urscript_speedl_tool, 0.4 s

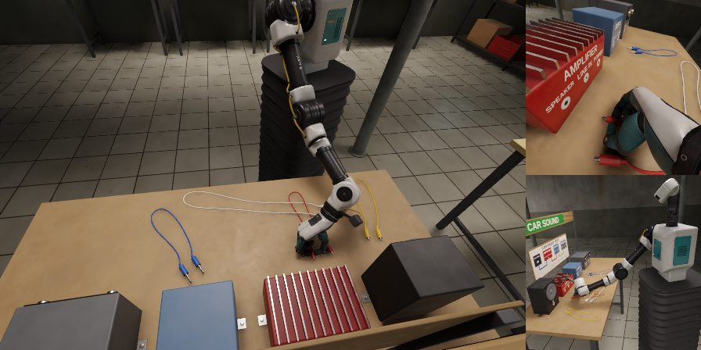R 172 720 322, 6 89 -45, -99 0 -13, 6, tips 18 29 106, 19 56 108, 6 43 74, -10 40 66, -22 39 60. Base. Camera 716, 3 74 67, 100 -3 0

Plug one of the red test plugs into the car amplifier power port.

speedl(in_tool([0.000, 0.000, 0.000, 0.00, 0.00, 0.00]), a=5)
rq_move(246)
set_thumb([0.002, 0.004, -0.001])
set_index([0.001, 0.000, -0.004])
set_middle([0.000, 0.000, 0.000])
set_ring([0.000, 0.000, -0.003])
set_little([0.000, 0.000, 0.000])
set_base([0.000, 0.000, 0.000])
